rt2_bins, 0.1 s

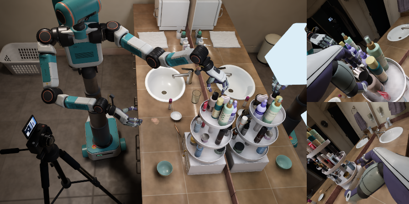R 498 259 406, -16 94 -31, 99 15 -5, 78, tips 15 1 122, 21 94 122, 4 94 123, -12 95 120, -28 94 102. L 604 657 647, 16 7 -98, -50 -86 -14, 47, tips 15 -16 122, 24 -78 123, 7 -79 123, -9 -32 78, -18 -33 70. Camera 1401 95 1602, -63 18 -76, 23 97 4

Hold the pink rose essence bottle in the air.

0 128 128 128 128 128 128 42 128 128 128 128 128 128 128 128 128 128 128 128 128 128 128 128 128 127 128 128 128 126 128 128 128 128 128 128 128 128 128 128 128 128 128 128 128
